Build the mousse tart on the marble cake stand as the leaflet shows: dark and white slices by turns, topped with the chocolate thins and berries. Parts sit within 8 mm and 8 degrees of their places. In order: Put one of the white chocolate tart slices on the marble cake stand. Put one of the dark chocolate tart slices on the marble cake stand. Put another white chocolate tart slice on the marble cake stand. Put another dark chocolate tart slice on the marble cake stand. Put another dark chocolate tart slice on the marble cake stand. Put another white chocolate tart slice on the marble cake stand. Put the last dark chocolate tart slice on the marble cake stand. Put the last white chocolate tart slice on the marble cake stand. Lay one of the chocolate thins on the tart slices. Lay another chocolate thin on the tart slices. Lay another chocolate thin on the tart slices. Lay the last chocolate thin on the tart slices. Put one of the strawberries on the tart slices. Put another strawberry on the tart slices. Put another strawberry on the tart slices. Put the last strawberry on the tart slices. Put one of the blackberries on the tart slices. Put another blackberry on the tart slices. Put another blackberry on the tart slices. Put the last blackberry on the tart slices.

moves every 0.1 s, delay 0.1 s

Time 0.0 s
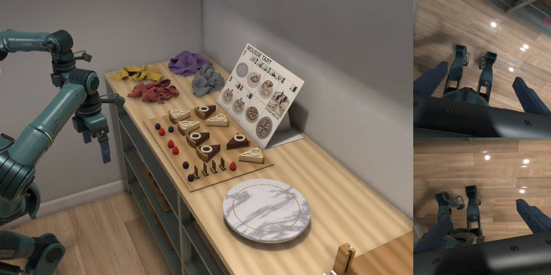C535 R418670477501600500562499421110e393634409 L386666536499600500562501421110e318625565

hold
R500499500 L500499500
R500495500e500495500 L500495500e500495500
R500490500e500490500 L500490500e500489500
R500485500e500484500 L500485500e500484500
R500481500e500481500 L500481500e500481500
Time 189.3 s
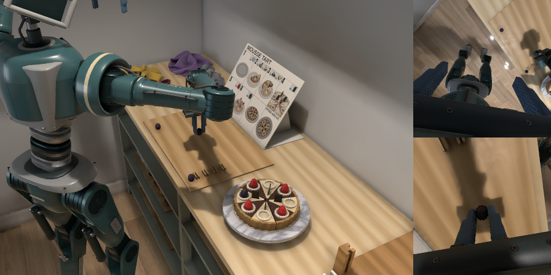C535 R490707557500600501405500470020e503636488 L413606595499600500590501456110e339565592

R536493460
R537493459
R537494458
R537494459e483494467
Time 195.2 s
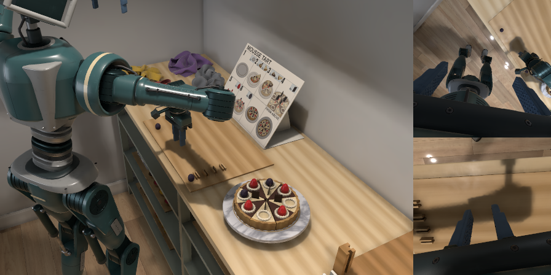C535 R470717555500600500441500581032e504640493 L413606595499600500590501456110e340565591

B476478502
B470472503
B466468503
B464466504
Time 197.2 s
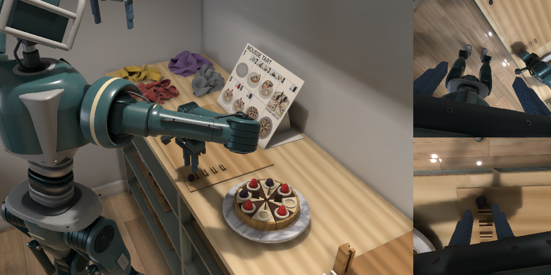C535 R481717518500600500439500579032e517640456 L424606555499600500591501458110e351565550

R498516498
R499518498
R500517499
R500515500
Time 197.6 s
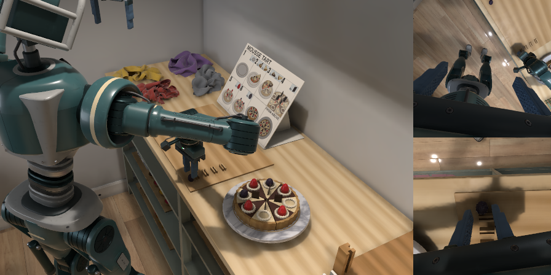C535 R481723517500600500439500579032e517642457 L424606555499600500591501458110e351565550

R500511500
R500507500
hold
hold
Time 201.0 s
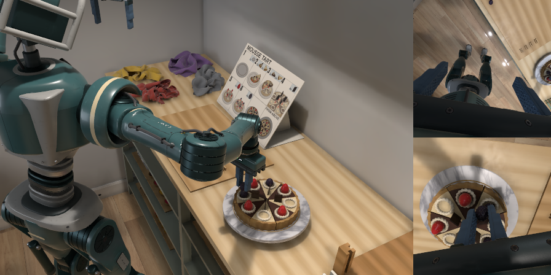C535 R524700473500600501429500570020e494622409 L424606556499600500591501458110e351565550

R533503468500497500500e494500495
R525509475e498501498
R514515485
R507517494499499499500
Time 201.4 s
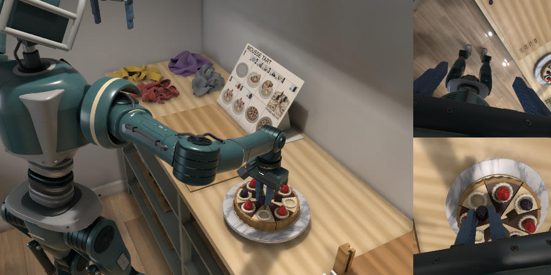C535 R536702460500600501427499568020e490622406 L424605555499600500591501458110e351565550

R502512498
hold
R500500500
hold
R500501500
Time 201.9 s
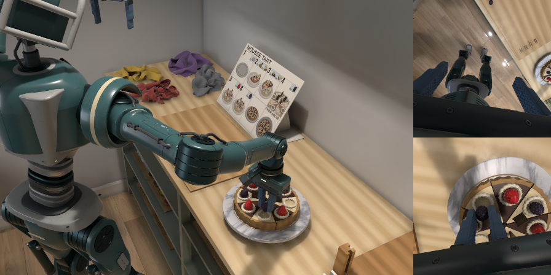C535 R537706459500600500426500567020e491622407 L424606555499600500591501458110e351564550

R499505500
R498509501
R498511501
R500511500
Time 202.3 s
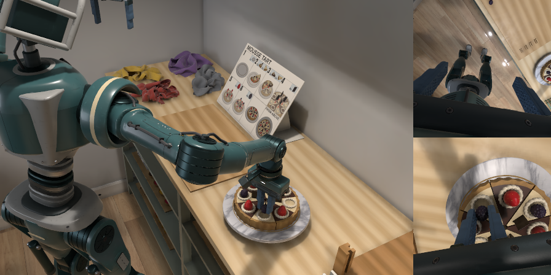C535 R537709459500600500426500567020e492622408 L424606555499600500591501458110e351564550

R500509500
R500506500500500500512
hold
hold
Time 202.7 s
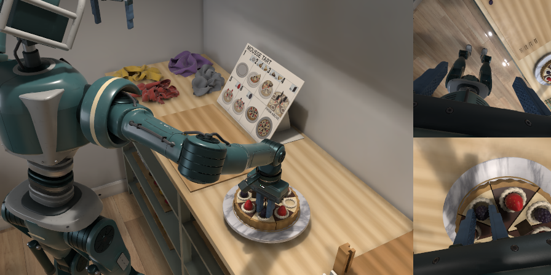C535 R537712459500600500426500567027e493623409 L424606555499600500591501458110e351564550

hold
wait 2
R500491501
R498482503
R492474511500501500500
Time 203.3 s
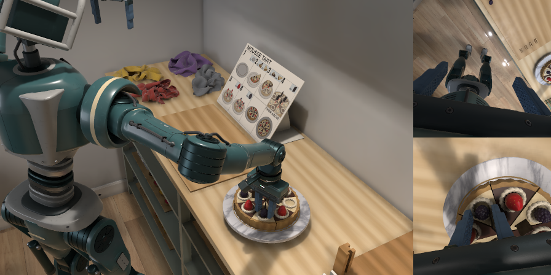C535 R537711459500600500426500567032e493623408 L424606555499600500591501458110e351564550

R485473520e497501497
R478477532500502500500
R473484541500503500500
R470490546500504501500
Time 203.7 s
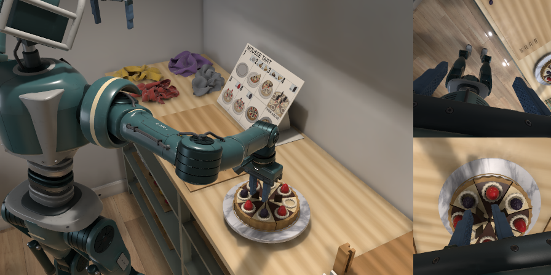C535 R531700467501600500427501569032e492622408 L424606555499600500591501458110e351565550

R468493547500504501500
R468496546500503500500
R469498546501503500500
R469499546501503500500
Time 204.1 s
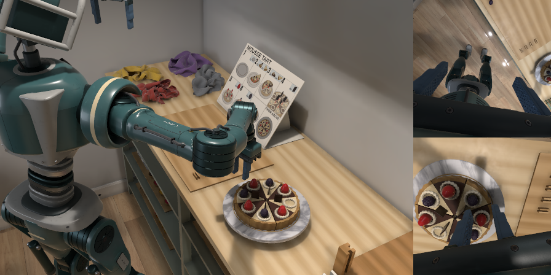C535 R519697487500600500431501572032e501624416 L424606555499600500591501458110e351565550

R468500546500503500500
R468500546500504501500
R468500547500504501500
R468501547500503500500
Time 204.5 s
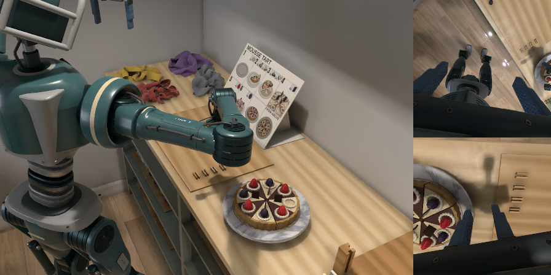C535 R506696506500600500434500575032e511630432 L424606555499600500591501458110e351565550

R468502547501503500500e514513556
R468502547501504500500e509511557
R468502547500504500500
R468504545500503500500
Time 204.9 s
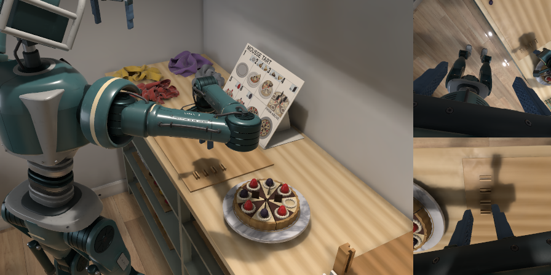C535 R493697526500600500438500579032e518636455 L424605555499600500591501458110e351565550

R468504546501503500500
R468504546501503500500
R467504546500503500500
R468504545500503500500
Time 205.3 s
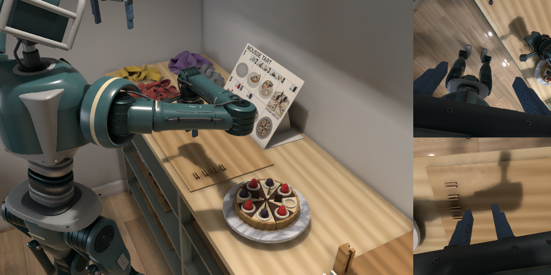C535 R480698546500600500442500581032e516641480 L424606555499600500591501458110e351564550

R468505545500504501500e479506550
R469506545501504501500e476503547
R468507546501503500500
R468508545501503500500
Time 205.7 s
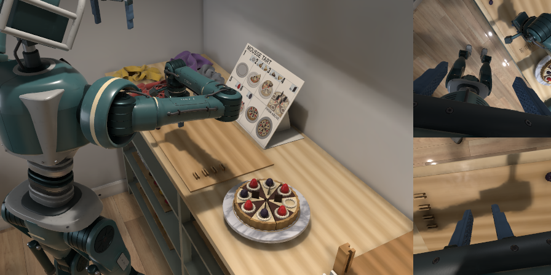C535 R467700565500600500446500584032e508644502 L424606555499600500591501458110e351565550

R468510545500503500500
R469512544500503500500
R470515543501503500500
R472519540501503500500
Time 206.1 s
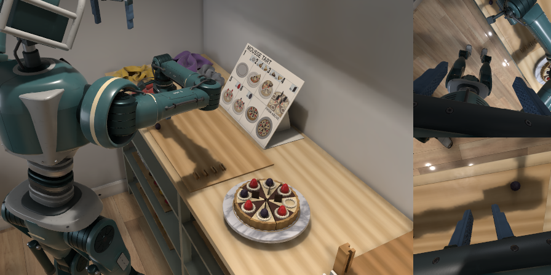C535 R455704584500600499450501587032e493646521 L424606556499600500591501458110e351564550

R477523533501502500500
R486524521501501500500
R495521509501501500500
R499514503
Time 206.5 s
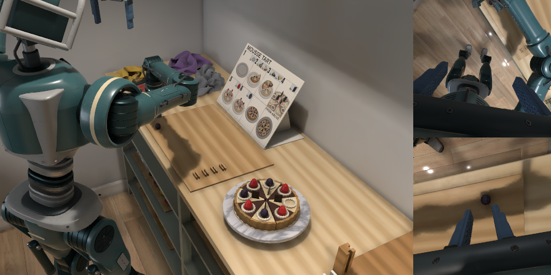C535 R445713598500600500453500588032e477650531 L424606556499600500591501458110e351564550

hold
hold
R501500500
hold
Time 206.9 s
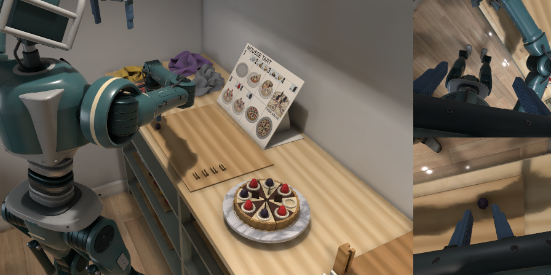C535 R445716599500600500454500589032e476651532 L424606555499600500591501458110e351564550

hold
R501505501
R501510502
R501516502
